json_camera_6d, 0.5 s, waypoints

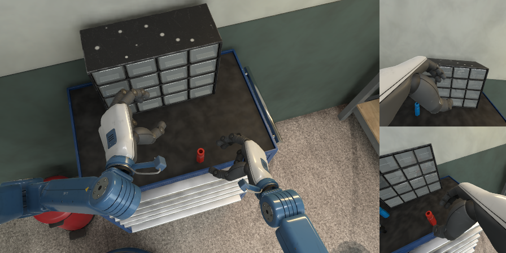R 92 97 967, -67 5 74, 36 -85 39, 70, tips 22 21 176, 33 112 178, 9 112 178, -14 57 94, -30 56 85. L -107 -40 837, 41 -29 86, 56 83 1, 70, tips 22 -20 177, 34 -112 178, 9 -112 178, -14 -58 93, -30 -56 85. Camera 1968, 0 -42 -91
{"right": {"position": [0.092, 0.097, 0.967], "rotation": [-0.647, -0.528, -0.550, 0.360, -0.847, 0.391], "gripper": 0.070, "thumb": [0.022, 0.021, 0.176], "index": [0.033, 0.112, 0.178], "middle": [0.009, 0.112, 0.178], "ring": [-0.014, 0.057, 0.094], "little": [-0.030, 0.056, 0.085]}, "left": {"position": [-0.107, -0.040, 0.837], "rotation": [0.720, -0.474, -0.507, 0.557, 0.831, 0.013], "gripper": 0.070, "thumb": [0.022, -0.020, 0.177], "index": [0.034, -0.112, 0.178], "middle": [0.009, -0.112, 0.178], "ring": [-0.014, -0.058, 0.093], "little": [-0.030, -0.056, 0.085]}}

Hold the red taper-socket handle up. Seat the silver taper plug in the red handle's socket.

{"right": {"position": [0.079, 0.099, 0.986], "rotation": [-0.663, -0.492, -0.564, 0.297, -0.865, 0.406], "gripper": 0.070, "thumb": [0.022, 0.021, 0.176], "index": [0.033, 0.112, 0.178], "middle": [0.009, 0.113, 0.177], "ring": [-0.014, 0.057, 0.093], "little": [-0.030, 0.056, 0.085]}, "left": {"position": [-0.202, 0.087, 0.927], "rotation": [0.503, -0.765, -0.402, 0.784, 0.600, -0.161], "gripper": 0.070, "thumb": [0.022, -0.020, 0.177], "index": [0.034, -0.112, 0.178], "middle": [0.009, -0.112, 0.178], "ring": [-0.014, -0.058, 0.093], "little": [-0.029, -0.056, 0.085]}}
